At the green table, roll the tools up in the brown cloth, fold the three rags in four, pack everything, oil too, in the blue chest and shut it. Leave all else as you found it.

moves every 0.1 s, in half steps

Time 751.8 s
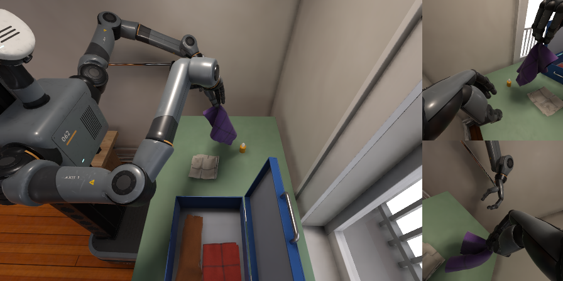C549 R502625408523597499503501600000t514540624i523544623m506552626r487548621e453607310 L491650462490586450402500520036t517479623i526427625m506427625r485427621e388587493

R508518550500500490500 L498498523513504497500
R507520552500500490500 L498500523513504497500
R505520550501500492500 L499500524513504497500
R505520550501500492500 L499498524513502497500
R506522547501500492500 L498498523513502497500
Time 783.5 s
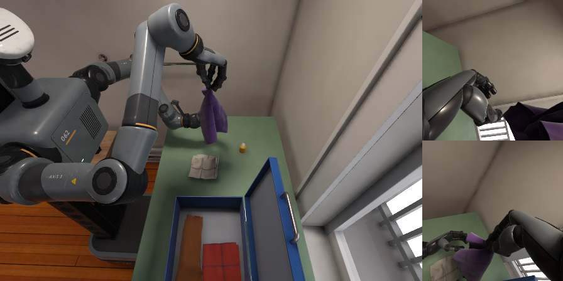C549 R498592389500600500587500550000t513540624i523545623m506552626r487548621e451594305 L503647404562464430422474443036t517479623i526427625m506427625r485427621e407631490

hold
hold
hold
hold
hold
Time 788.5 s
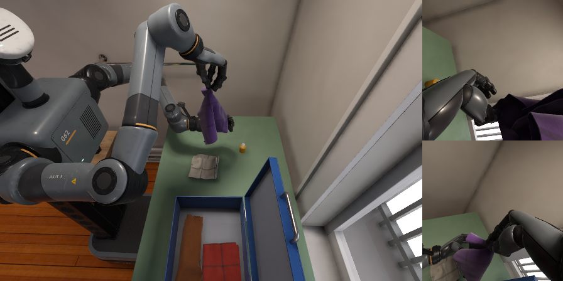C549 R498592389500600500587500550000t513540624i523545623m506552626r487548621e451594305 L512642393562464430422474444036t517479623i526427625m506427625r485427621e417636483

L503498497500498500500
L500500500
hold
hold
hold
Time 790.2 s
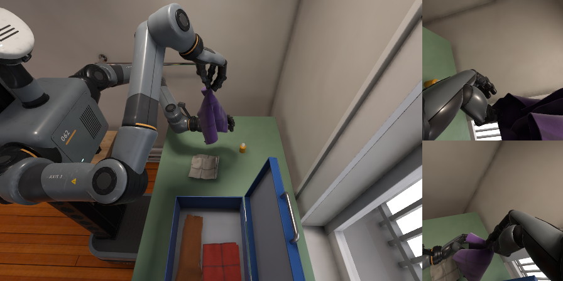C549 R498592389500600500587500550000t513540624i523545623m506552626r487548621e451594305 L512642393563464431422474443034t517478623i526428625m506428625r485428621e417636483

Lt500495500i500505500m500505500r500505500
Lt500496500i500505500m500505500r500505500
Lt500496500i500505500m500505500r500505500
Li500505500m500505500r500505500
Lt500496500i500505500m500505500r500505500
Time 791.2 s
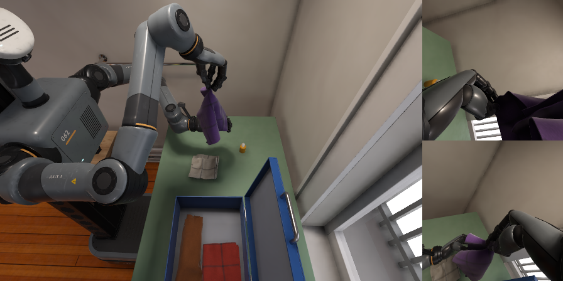C549 R498592389500600500587500550000t513540624i523545623m506552626r487548621e451594305 L512642393563464431422474443004t517466624i524445625m506444625r487444621e417636483

Lt500495500m500505500r500504500
Lt500495500i499506499m500506500r500505500
Lt500495500m500505500r500505500
Lt500494499r500504500
Li500504498m500503498
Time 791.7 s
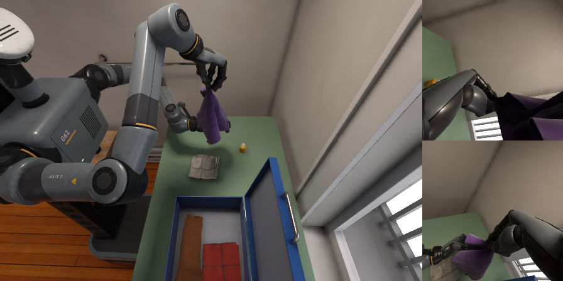C549 R498592389500600500587500550000t513540624i523545623m506552626r487548621e451594305 L512642393563464431422474443000t516463625i524450625m506451626r487451621e417636483

Lt501486496i499508497m500505497
Lt502481493i499511495m500506496
Lt503480493m500506497
hold
Li499512495
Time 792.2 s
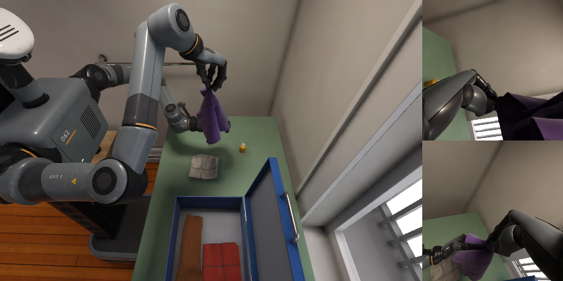C549 R498592389500600500587500550000t513540624i523545623m506552626r487548621e451594305 L512642393563464431422474443000t516461624i524449625m506451625r487452621e417636483

hold
hold
hold
hold
hold
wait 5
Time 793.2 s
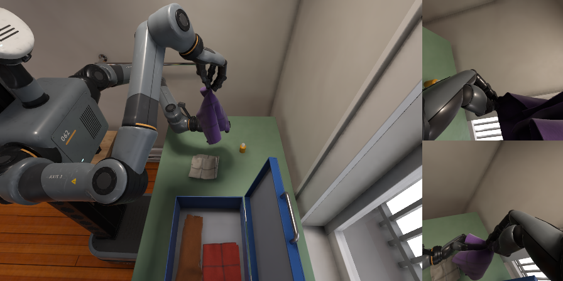C549 R498592389500600500587500550000t513540624i523545623m506552626r487548621e451594305 L512642393563464431422474443000t516461624i524449625m506451625r487452621e417636483

R499500496500502500500 L500490503508508494500
R498502491 L499480506517516489500
R497502484501504502500 L499474508523518486500
R496504477504508502500 L499474508524516488500
R493508467505510503500 L499474508525516490500
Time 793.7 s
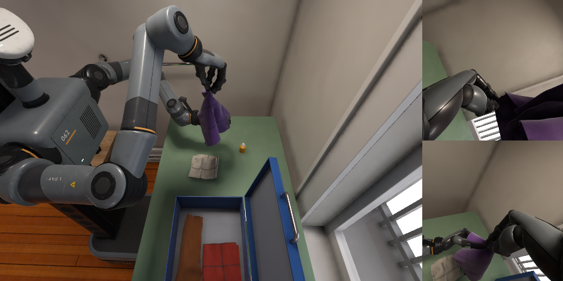C549 R497593386500600502588499547000t513540624i523545623m506552626r487548621e451596302 L512637394551470419414489450000t516461624i524449625m506451625r487452621e415629487

R494510458505512503500 L499474506525518490500
R494512453505512503500 L499476506525516490500
R492514452505514503500 L499476506526516491500
R491516455507514505500 L499474508526516491500
R491516458507514505500e488518461 L499474508528514490500
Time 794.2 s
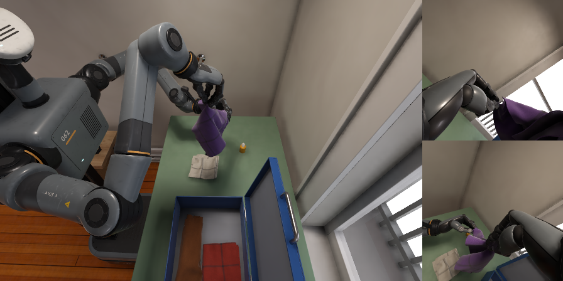C549 R495596375497600508593500536000t513540624i523545623m506552626r487548621e449601292 L511631396535487407407507464000t516461624i524449625m506451625r487452621e412617491

R493518464508514504500e486516462 L499476508528514493500
R494520471508514504500 L499476508528514493500
R495520478508514504500 L499474508528512493500
R495520488508514504500 L499474508526510494500
R495522494508514504500 L498474507525510495500
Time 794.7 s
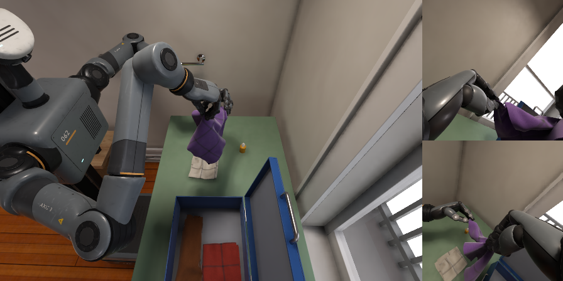C549 R493602368496599516597500524000t513540624i523545623m506552626r487548621e446607284 L511625397524509403405521478000t516461624i524449625m506451625r487452621e409607492

R497522497508514501500 L498476507525512495500
R496524498508514501500 L498476507525510495500
R496526498510512502500 L498474507525508495500
R499528498510512502500 L496474508526508497500
R497528497511514501500 L497474505526508497500
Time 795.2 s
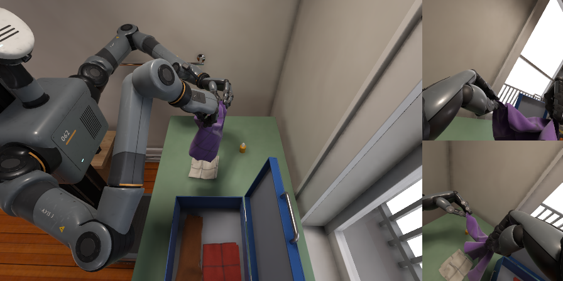C549 R493608368497597525599500512000t513540624i523545623m506552626r487548621e444613281 L510620399516530406404528493000t516460624i524449625m506451625r487452621e406597492

R496530498511514501500 L497472505523508496500
R496530498511512501500 L496472508523508496500
R497532500510512500500 L495474509523506496500
R498534501510512500500 L495474509522504498500
R498534501511512501500 L495474509523504499500
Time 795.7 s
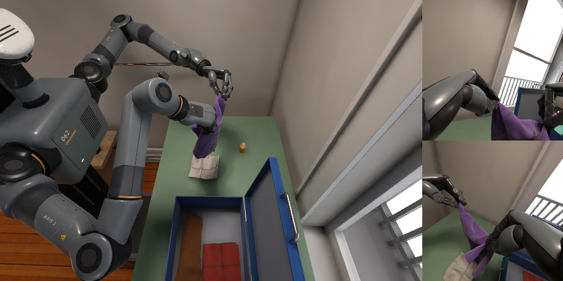C549 R492617368500593536600500500000t513540624i523545623m506552626r487548621e441620277 L509613402511549414405531505000t516460624i524449625m506451625r487452621e404588491

R497536500513512500500 L496476511523502499500
R497534500512512498500 L498478507522502498500
R497530500510510500500 L497478505522502498500
R498524501507508499500 L498480507521502501500
R500520503506506501500 L498482507521502501500m500506497
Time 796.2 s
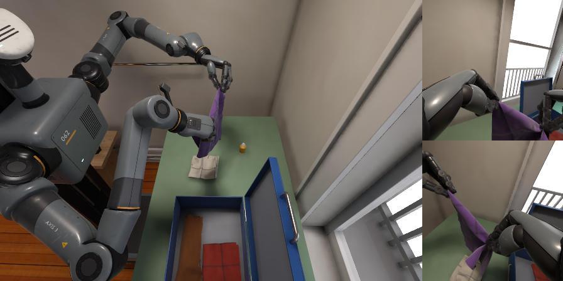C549 R492625369505589545599500490000t513540624i523545623m506552626r487548621e438628275 L508608404510566426406530514000t516460624i524449625m506451625r487452621e403585490

R500516503504504499500 L498486504521502501500
R500510500 L498488504520500502500
L500494503513500503500
hold
hold
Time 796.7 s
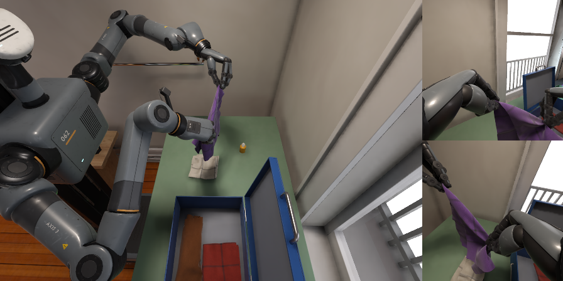C549 R492627369506588546599500488000t513540624i523545623m506552626r487548621e437630274 L508606405508576435405527519000t516460624i524449625m506451625r487452621e404584490

hold
hold
hold
hold
hold
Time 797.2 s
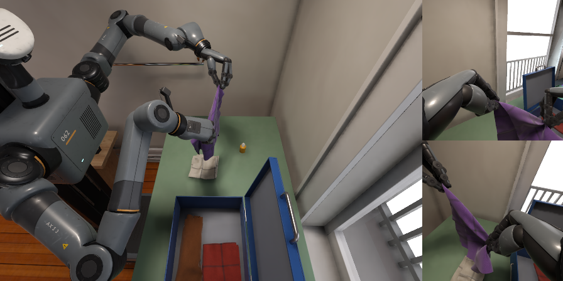C549 R492627369506588546599500488000t513540624i523545623m506552626r487548621e437630274 L508606405508576435405527519000t516460624i524449625m506451625r487452621e404584490

hold
L498498501
hold
hold
hold
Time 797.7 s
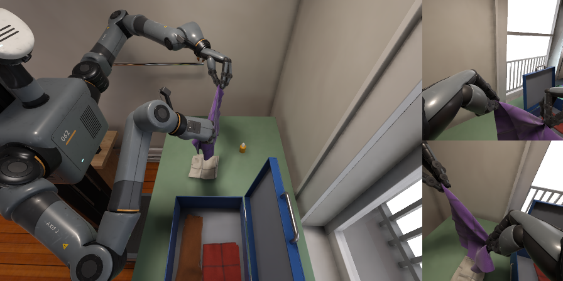C549 R492627369506589546599500488000t513540624i523545623m506552626r487548621e437630274 L507606406508576435405527519000t516460624i524449625m506451625r487452621e404584490

hold
hold
hold
hold
hold
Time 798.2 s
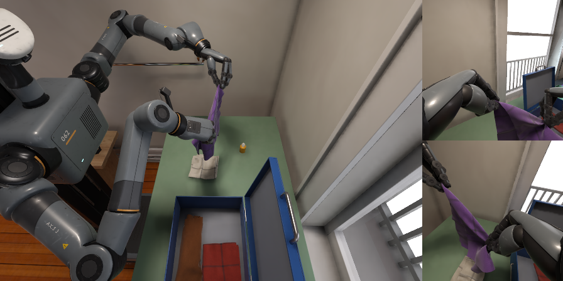C549 R492627369506589546599500488000t513540624i523545623m506552626r487548621e437630274 L507606406508576435405527519000t516460624i524449625m506451625r487452621e404584490

hold
L500500500
hold
hold
hold
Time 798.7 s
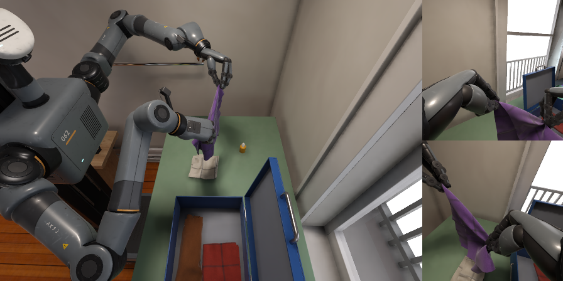C549 R492627369506589546599500488000t513540624i523545623m506552626r487548621e437630274 L507606406508576435405527519000t516460624i524449625m506451625r487452621e404584490

hold
L500496503508498501500
Rt505511496i500502501m500498498r500505501 L501492504518498503500e508486494
Rt504494499i501516503m500511499r498518502 L501490504521500503500e512488493
Rt503481500i502525502m500522500r498522501 L500492503521500503500
